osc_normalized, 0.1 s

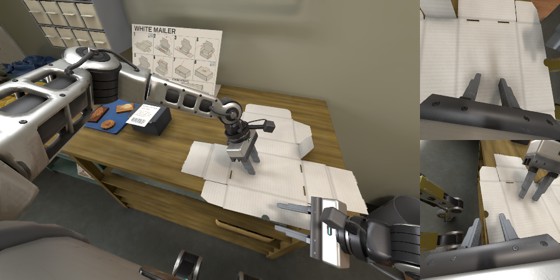R 283 -110 38, 25 68 -69, 93 4 37, 40. L 429 -28 18, -9 -50 -86, -98 19 0, 40. Base. Head 17 48. Camera 114 23 456, 64 19 -74, 29 -96 0

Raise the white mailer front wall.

[0.006, 0.001, -0.060, 0.002, -0.043, 0.008, 0.27, 0.000, 0.000, 0.000, 0.000, 0.000, 0.000, 0.27, 0.000, 0.000, 0.000, 0.000, 0.000]
